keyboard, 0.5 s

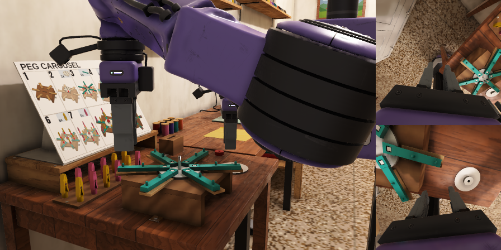R 112 228 854, -1 100 1, 5 -1 100, 50. L -98 128 495, 0 100 0, -2 0 100, 28. Base. Camera 346, 0 21 98, 100 1 0

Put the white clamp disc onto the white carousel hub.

R> d18 f51 w78 k1 e4
